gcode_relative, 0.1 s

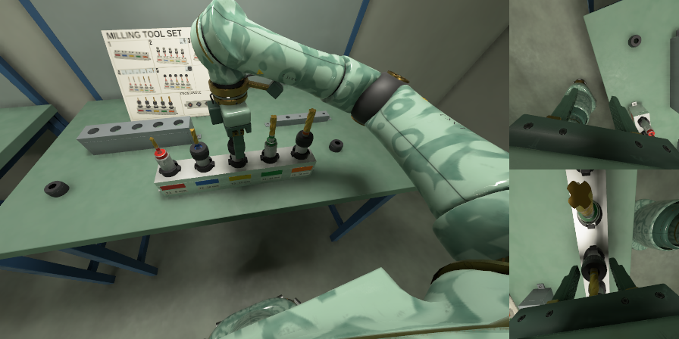R 499 -81 136, 0 0 -100, -100 1 0, 54. L 428 390 252, 0 -1 -100, 77 -64 0, 58. Base. Camera 195 -24 419, 59 -20 -78, -32 -95 0

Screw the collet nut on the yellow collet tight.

T1 G91 G1 X-0.3 Y0.4 Z0.6 A0.0 B0.0 C0.3 S14.2
